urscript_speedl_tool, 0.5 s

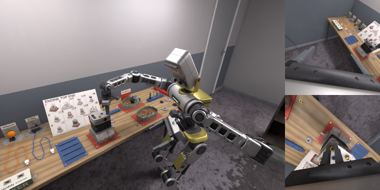R -235 655 938, 0 100 0, 2 0 -100, 13. L 69 472 491, -82 58 -7, -8 0 100, 110. Base. Camera 893, 2 47 88, 100 -4 0

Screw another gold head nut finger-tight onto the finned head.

speedl(in_tool([0.000, 0.002, 0.000, 0.00, -0.01, 1.93]), a=5) # right
rq_move(255) # right
speedl(in_tool([0.000, 0.000, 0.000, 0.00, 0.00, 0.00]), a=5) # left
rq_move(0) # left
set_base([0.000, 0.000, 0.000])
